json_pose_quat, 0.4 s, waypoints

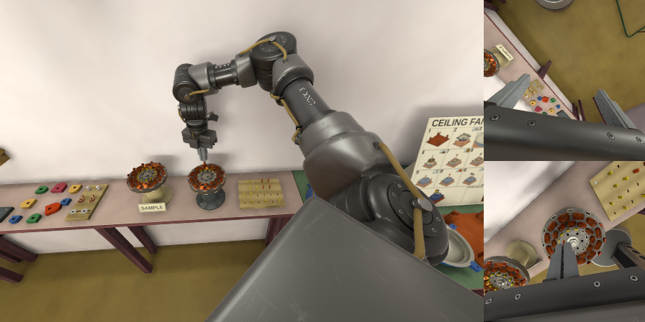R 578 -337 220, 0 0 -100, -91 -41 0, 2. L 583 246 498, 0 0 -100, 0 100 0, 110. Base. Head -46 43. Camera 107 -60 693, 51 -53 -68, -72 -69 0
{"right": {"position": [0.578, -0.337, 0.220], "rotation": [0.000, 0.840, -0.543, -0.001], "gripper": 0.002}, "left": {"position": [0.583, 0.246, 0.498], "rotation": [0.000, 0.000, 1.000, 0.000], "gripper": 0.110}, "base": [0.000, 0.000, 0.000], "head": [-0.804, 0.752]}

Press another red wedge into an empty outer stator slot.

{"right": {"position": [0.621, -0.300, 0.192], "rotation": [0.002, 0.812, -0.584, 0.002], "gripper": 0.000}}
